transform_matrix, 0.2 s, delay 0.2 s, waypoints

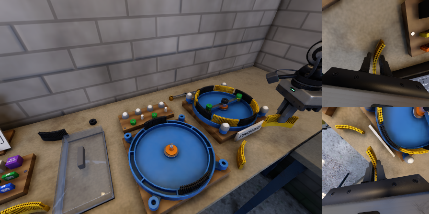R 367 -467 139, 0 0 -100, 97 -25 0, 8. L 298 712 36, 0 0 -100, -35 -94 0, 24. Base. Camera 124 -17 446, 76 -16 -63, -20 -98 0
right matrix: 0.254 0.967 0.002 0.367 0.967 -0.254 -0.003 -0.467 -0.002 0.003 -1.000 0.139; gripper: 0.008
left matrix: 0.935 -0.354 -0.003 0.298 -0.354 -0.935 -0.001 0.712 -0.002 0.002 -1.000 0.036; gripper: 0.024
base: 0.000 0.000 0.000

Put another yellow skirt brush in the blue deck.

right matrix: 0.841 0.541 0.004 0.345 0.541 -0.841 -0.001 -0.366 0.003 0.003 -1.000 0.143; gripper: 0.000
left matrix: 0.934 -0.357 -0.002 0.298 -0.357 -0.934 0.003 0.712 -0.003 -0.002 -1.000 0.037; gripper: 0.000
